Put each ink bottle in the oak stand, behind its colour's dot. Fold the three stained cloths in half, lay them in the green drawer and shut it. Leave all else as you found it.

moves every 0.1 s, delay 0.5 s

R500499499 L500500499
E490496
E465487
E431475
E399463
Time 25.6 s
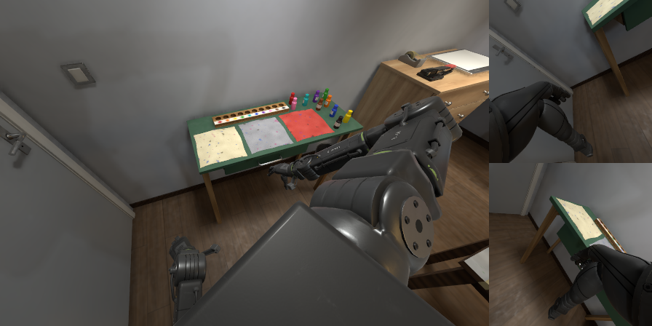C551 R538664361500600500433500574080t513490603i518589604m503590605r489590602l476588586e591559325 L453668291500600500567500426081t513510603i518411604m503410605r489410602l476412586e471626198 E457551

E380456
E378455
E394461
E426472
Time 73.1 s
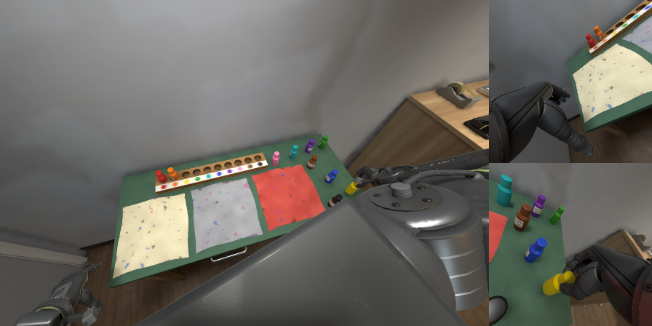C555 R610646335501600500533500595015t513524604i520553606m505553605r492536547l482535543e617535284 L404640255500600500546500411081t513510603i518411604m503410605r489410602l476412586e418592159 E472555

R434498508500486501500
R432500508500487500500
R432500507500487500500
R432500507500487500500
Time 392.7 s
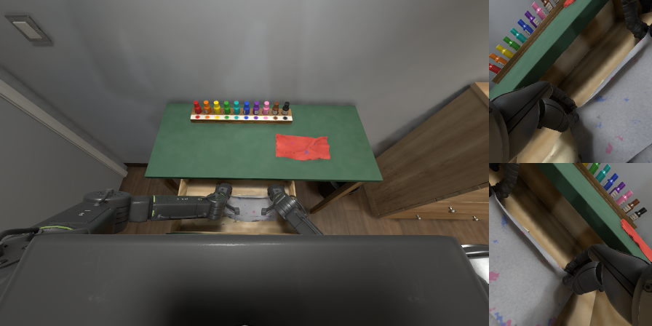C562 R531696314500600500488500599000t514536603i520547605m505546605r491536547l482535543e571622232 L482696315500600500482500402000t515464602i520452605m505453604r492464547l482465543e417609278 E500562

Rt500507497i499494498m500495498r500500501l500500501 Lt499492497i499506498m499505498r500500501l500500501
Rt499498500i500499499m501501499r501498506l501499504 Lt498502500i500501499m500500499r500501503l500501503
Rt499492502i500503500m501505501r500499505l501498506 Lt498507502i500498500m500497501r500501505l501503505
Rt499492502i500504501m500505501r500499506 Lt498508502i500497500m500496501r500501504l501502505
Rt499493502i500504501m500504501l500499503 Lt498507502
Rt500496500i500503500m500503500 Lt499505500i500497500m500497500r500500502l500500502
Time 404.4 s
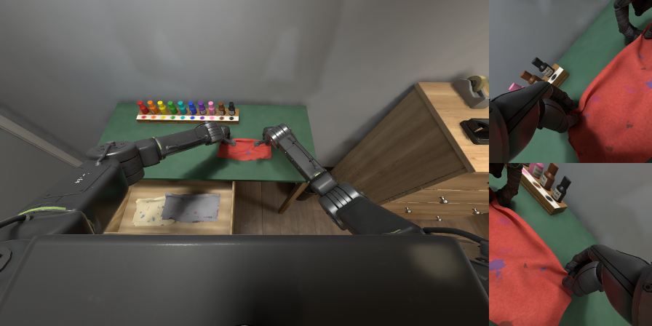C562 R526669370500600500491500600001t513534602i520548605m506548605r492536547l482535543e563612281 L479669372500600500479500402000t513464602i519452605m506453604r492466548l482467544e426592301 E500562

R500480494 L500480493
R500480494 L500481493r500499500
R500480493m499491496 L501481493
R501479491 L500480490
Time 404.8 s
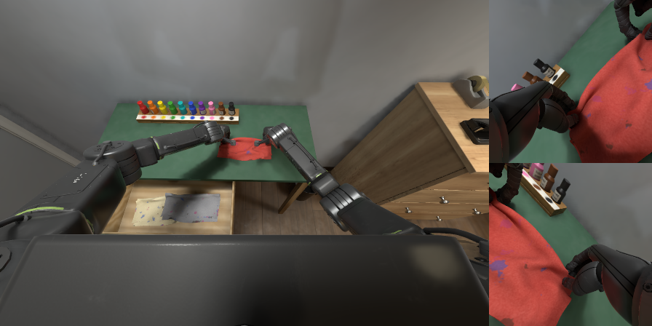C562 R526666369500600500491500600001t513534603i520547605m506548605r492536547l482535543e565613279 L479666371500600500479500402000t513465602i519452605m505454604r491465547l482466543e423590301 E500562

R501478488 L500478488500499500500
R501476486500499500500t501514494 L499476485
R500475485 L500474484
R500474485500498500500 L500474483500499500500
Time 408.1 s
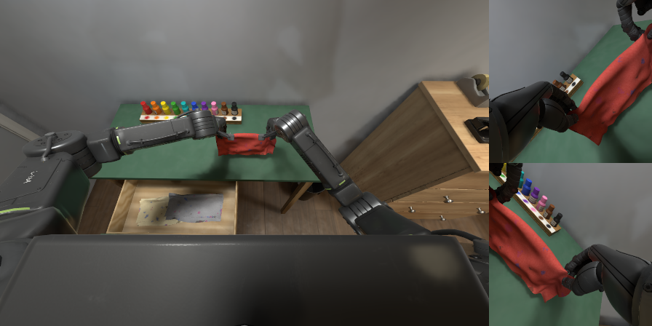C562 R525638355499600500488500599001t513534603i521547605m506547605r492536547l482535543e573613275 L478638356499600500482500402000t513464603i519452605m505453604r492464547l482465543e405580299 E500562

B496557500
B497551500
B498542500
B498531500
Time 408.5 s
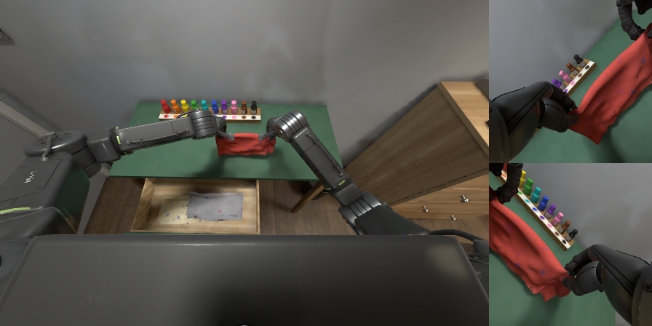C562 R527638355500600500488500599001t513534603i521547605m506547605r492536547l482535543e576613275 L479638356500600500483500402000t513464603i519452605m505453604r492464547l482465543e408580299 E500562

B499519500
hold
hold
hold
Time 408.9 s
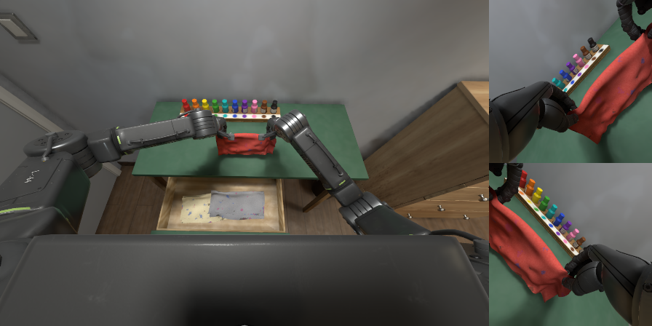C562 R527638355500600500488500599001t513534603i521547605m506547605r492536547l482535543e577613275 L480638356500600500482500402000t513464603i519452605m505453604r492464547l482465543e409580299 E500562

hold
hold
hold
R499499499
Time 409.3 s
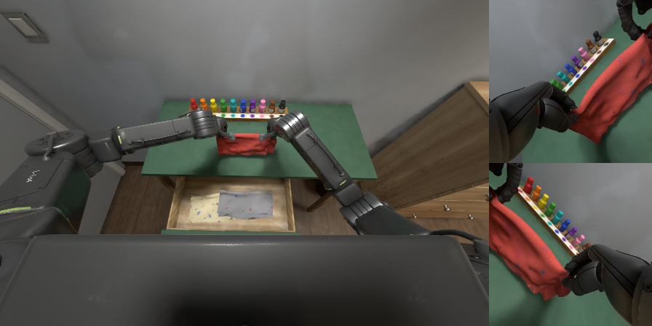C562 R527638355500600500488500599001t513534603i521547605m506547605r492536547l482535543e577613274 L480638356500600500482500402000t513464603i519452605m505453604r492464547l482465543e409580299 E500562

hold
hold
hold
R500500493 L500500493
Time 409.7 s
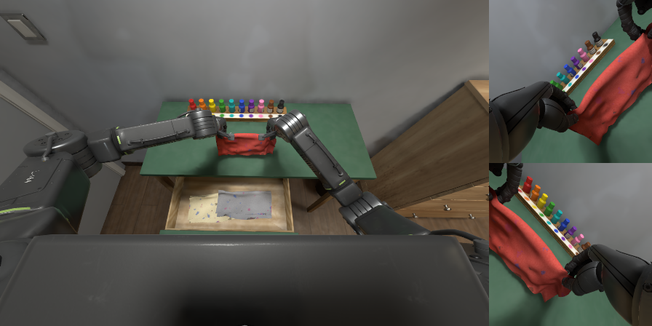C562 R527638355500600500488500599001t513534603i521547605m506547605r492536547l482535543e576613274 L479638356500600500482500402000t513464603i519452605m505453604r492464547l482465543e408580299 E500562

R500501487 L500501487
R500501480 L500502480
R500502476 L500502476
R500503471 L500503471
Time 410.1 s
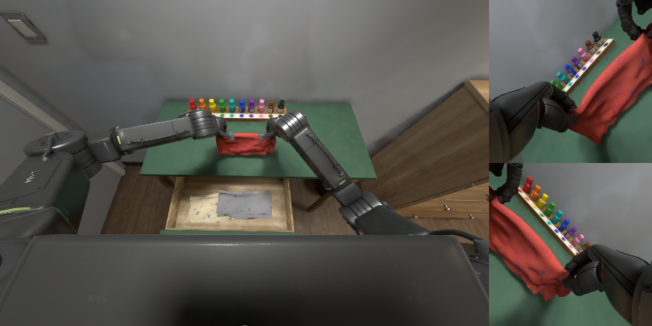C562 R526638355500600500488500599001t513534603i521547605m506547605r492536547l482535543e576613275 L479638356500600500482500402000t513464603i519452605m505453604r492464547l482465543e408580299 E500562

R500504467 L500504467
R500504464e511504477 L499504464
R499504462e519498482 L499504462
R499504462e529490491 L499504462
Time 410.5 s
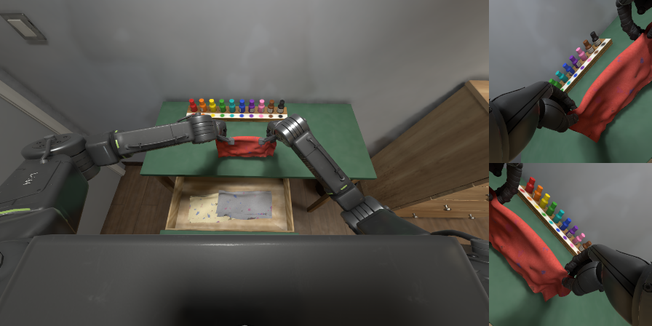C562 R526639350500600500488500599001t513534603i521547605m506547605r492536547l482535543e577614271 L479639351500600501483501402000t513464603i519452605m505453604r492464547l482465543e406581297 E500562

R500505462e533485497 L500505462
R500507463e528487494 L500506463
R500509464 L500509463
R500512466 L500512465e497508490
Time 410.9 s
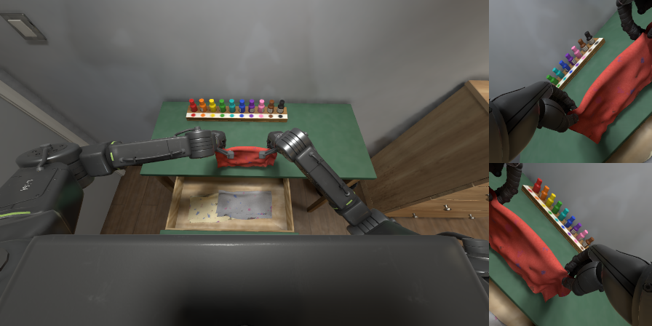C562 R526640338500600500488500599001t513534603i521547605m506547605r492536547l482535543e581615263 L479640339500600501482501402000t513464603i519452605m505453604r492464547l482465543e403584293 E500562

R500515467 L500515467
R500519469 L500517470
R500521472 L500519472
R499522473 L500521473
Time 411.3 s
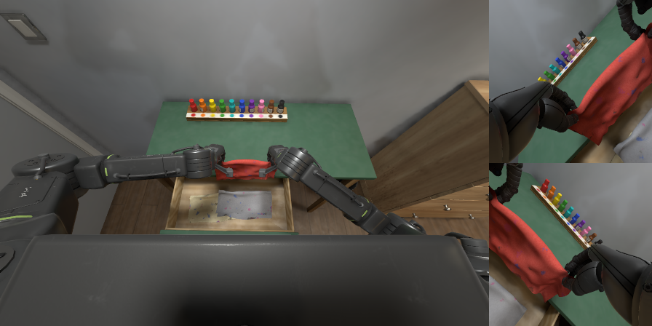C562 R526643325500600501488499599001t513534603i521547605m506547605r492536547l482535543e591611260 L478643326500600501483501402000t513464603i519452605m505453604r492464547l482465543e400587288 E500562

R499522473 L500522473
R500522472 L499521472
R500522472 L499521472
R500522474 L499520474e502510489
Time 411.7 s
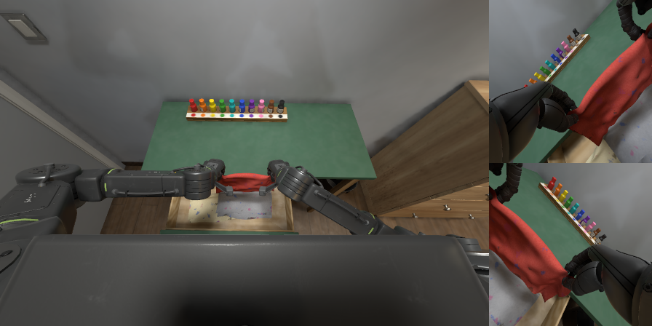C562 R526649314500600500488500599001t513534603i521547605m506547605r492536547l482535543e593612252 L478649315500600501483501402000t513464603i519452605m505453604r492464547l482465543e400590285 E500562

R500521476 L500519476e502509491
R500518479 L500517479e503508492
R500515481 L500514481
R500513483 L500512483
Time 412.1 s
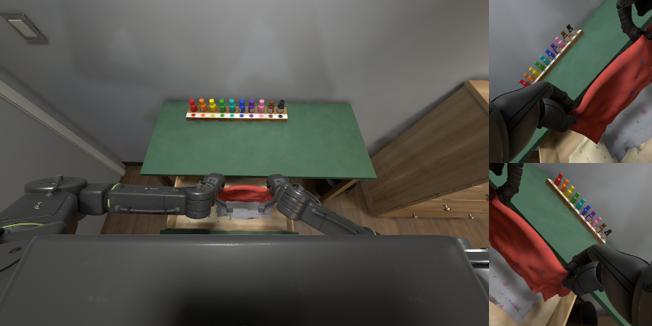C562 R525657305500600500488500599001t513534603i521547605m506547605r492536547l482535543e594612244 L478656306500600500482500402000t513464603i519452605m505453604r492464547l482465543e400595279 E500562

R500511485e501499493 L500511485
R499510486e501499495 L500510487
R500510487 L500510487
R500510487 L500510487
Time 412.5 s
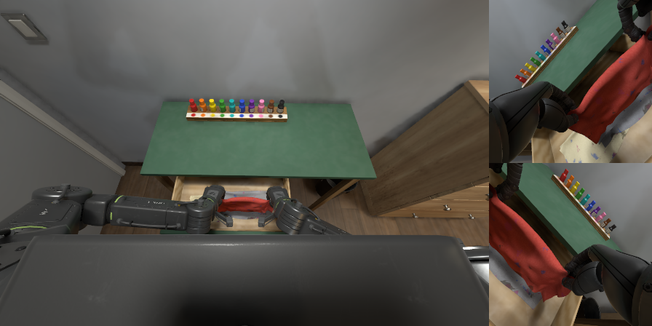C562 R525664298500600500488500599001t513534603i521547605m506547605r492536547l482535543e595612238 L478663298500600501482500402000t513464603i519452605m505453604r492464547l482465543e400598276 E500562

R500510487 L500510487
R500509488 L500509488
R500508490 L500508489
hold
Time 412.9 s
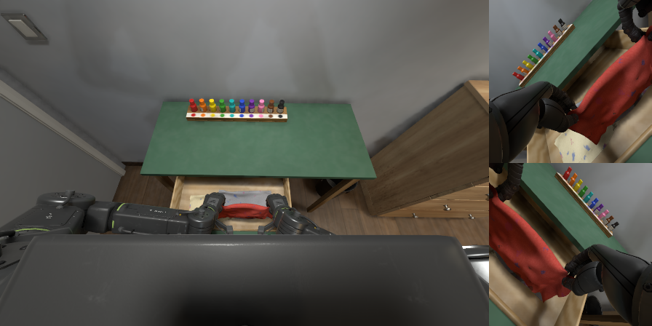C562 R525668293500600500488500599001t513534603i521547605m506547605r492536547l482535543e595611235 L478666294500600500482500402000t513464603i519452605m505453604r492464547l482465543e401600274 E500562

hold
hold
R500500499
hold
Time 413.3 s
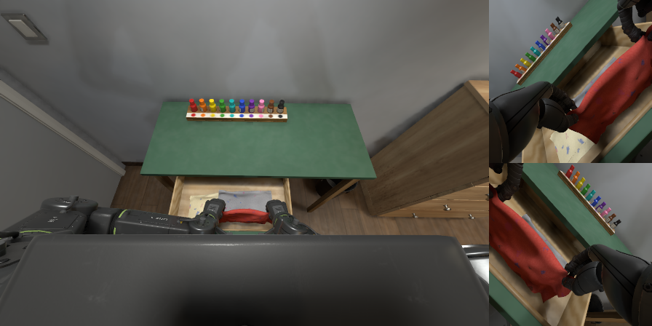C562 R525671289500600500488500599001t513534603i521547605m506547605r492536547l482535543e595611233 L478670290500600500482500402000t513464603i519452605m505453604r492464547l482465543e402602272 E500562

hold
hold
hold
hold
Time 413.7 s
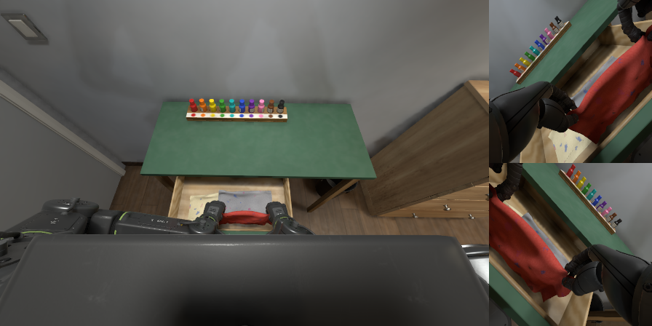C562 R525672288500600500488500599001t513534603i521547605m506547605r492536547l482535543e595611232 L478670289500600500482500402000t513464603i519452605m505453604r492464547l482465543e402602271 E500562

L500500499
hold
hold
hold
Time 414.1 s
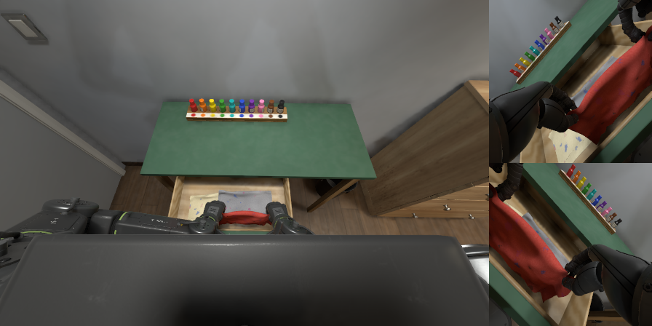C562 R525672288500600500488500599001t513534603i521547605m506547605r492536547l482535543e595611232 L478670289500600500482500402000t513464603i519452605m505453604r492464547l482465543e402602271 E500562

R500503500 L500503500
R500507502 L500506502
R500509505 L500508505
R501508508 L500507508
R500506512 L500506513
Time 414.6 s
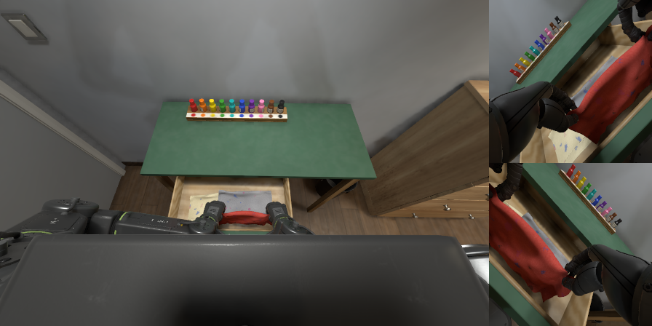C562 R525672288500600500488500599001t513534603i521547605m506547605r492536547l482535543e595611232 L478671289500600500482500402000t513464603i519452605m505453604r492464547l482465543e402603271 E500562

R501504516 L500504516e502497509
R501503518 L500503517e502496510
R501503518 L500503517e502496510
R500505517 L500504517
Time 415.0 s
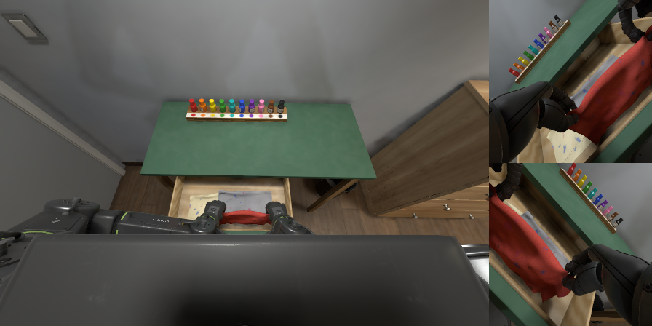C562 R525675290500600500488500599001t513534603i521547605m506547605r492536547l482535543e594612233 L478673291499600500482500402000t513464603i519452605m505453604r492464547l482465543e402603271 E500562

R500506517 L500506517
R500508517 L500508517
R500510516 L500510517
R500512516 L500512516
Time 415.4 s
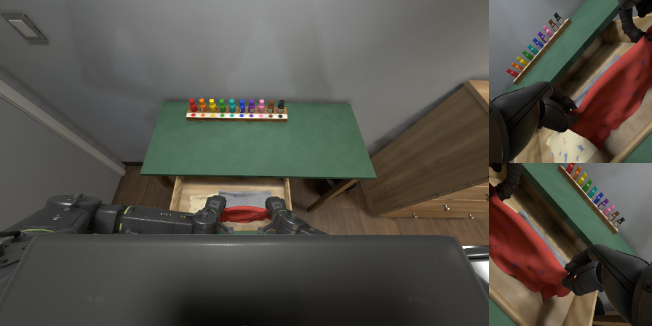C562 R526676296500600500488500599001t513534603i521547605m506547605r492536547l482535543e593613237 L478675297500600500482500402000t513464603i519452605m505453604r492464547l482465543e403602274 E500562

R501513515 L500513515
R501513515 L500514515
R501513514 L500514515
R500513513 L500513513
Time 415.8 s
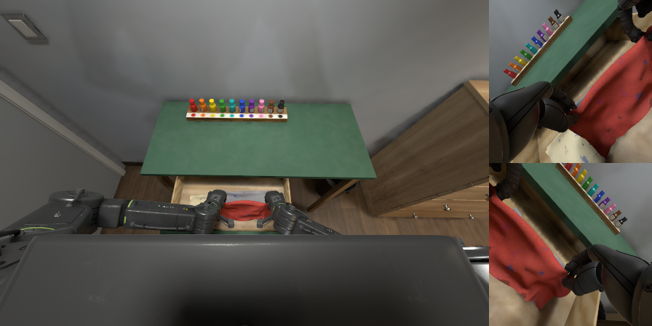C562 R525679302500600500488500599001t513534603i521547605m506547605r492536547l482535543e591614240 L478677303499600500482500402000t513464603i519452605m505453604r492464547l482465543e405602276 E500562

R500513512 L499512511
R500512510 L500511510
R500511509 L500511509e507501506
R500510508 L500511508
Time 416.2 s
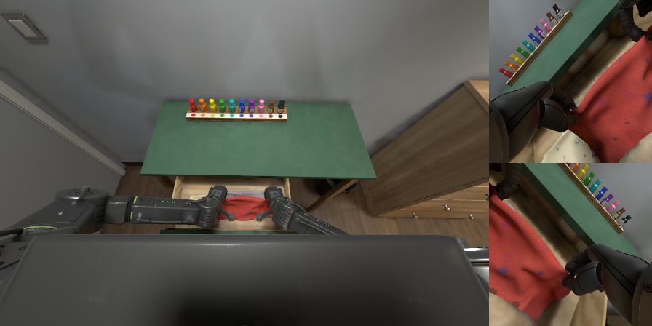C562 R526684308500600500488500599001t513534603i521547605m506547605r492536547l482535543e588616244 L478683309499600500482500402000t513464603i519452605m505453604r492464547l482465543e407603278 E500562

R501510508e496501509 L500511508
R501511507 L500511507
R500511507 L500511507
R500510507 L500511507
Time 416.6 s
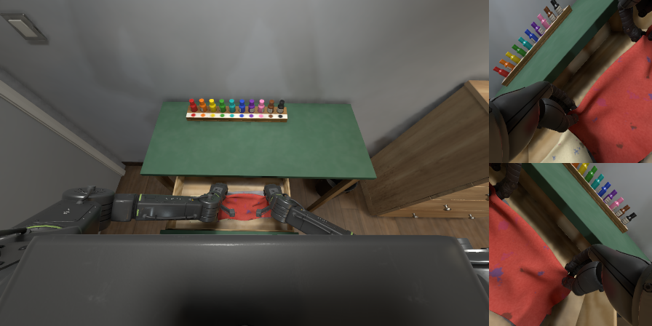C562 R526689312500600500488500599001t513534603i521547605m506547605r492536547l482535543e585617246 L478687312500600500482500402000t513464603i519452605m505453604r492464547l482465543e410604279 E500562

R500509506 L500510506
R501506504 L500506504
hold
hold
